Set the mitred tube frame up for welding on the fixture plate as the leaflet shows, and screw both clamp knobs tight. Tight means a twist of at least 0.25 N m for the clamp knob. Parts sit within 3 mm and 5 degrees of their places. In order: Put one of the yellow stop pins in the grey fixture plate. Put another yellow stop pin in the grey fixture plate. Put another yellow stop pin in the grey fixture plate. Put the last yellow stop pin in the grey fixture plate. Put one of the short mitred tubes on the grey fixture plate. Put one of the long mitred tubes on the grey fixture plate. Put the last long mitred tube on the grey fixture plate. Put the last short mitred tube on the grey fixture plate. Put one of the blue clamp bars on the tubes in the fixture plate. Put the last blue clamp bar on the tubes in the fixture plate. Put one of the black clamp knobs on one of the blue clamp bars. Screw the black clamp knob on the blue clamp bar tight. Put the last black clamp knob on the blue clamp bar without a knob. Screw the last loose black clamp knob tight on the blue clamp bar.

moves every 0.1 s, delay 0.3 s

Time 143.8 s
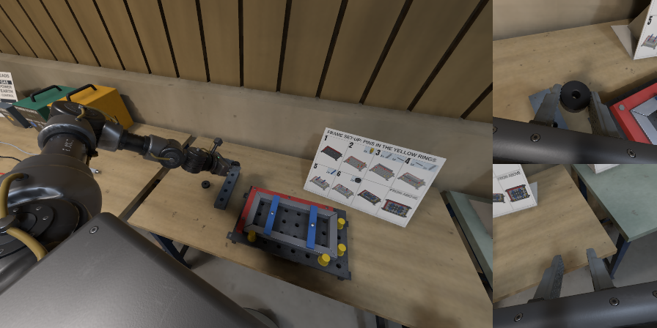C546 R649639238539561569587500451034e635553145 L493648386566561544556500417038e399568347

L547500460500516500500e533504514
L547500459500516500500e537503514
L546500460499515500500
L546499460499515500500
L546499460500516500500
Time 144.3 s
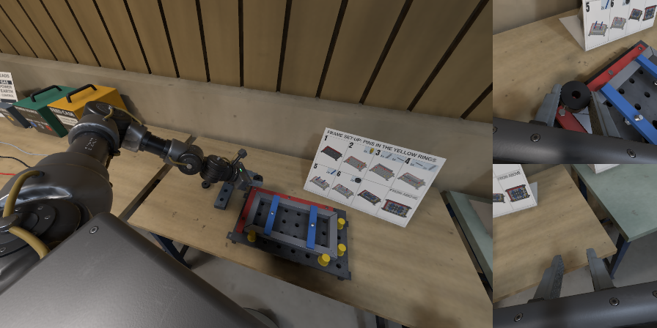C546 R649639238539561569587500451034e635553145 L515648368574561527534500406038e410570352

L546499459500516500500e545504508
L546500459500516500500e547502507
L546500460500515500500e550503504
L545503460500515500500e550505501
L541506463500514500500e547507498
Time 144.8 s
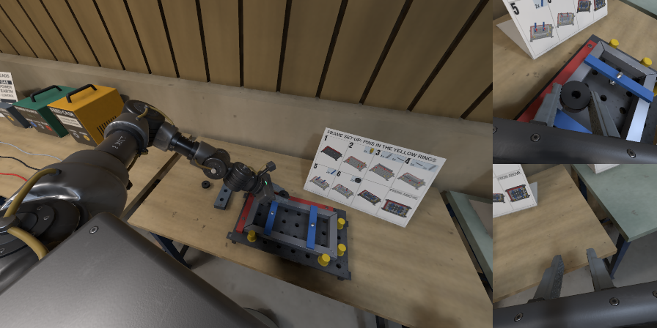C546 R649639238539561569587500451034e635553145 L538648348579562506508500400038e431573357

L531512471500511500500e537510496
L521514482500507499500e525512495
L509511491
L502505497500501500500
hold
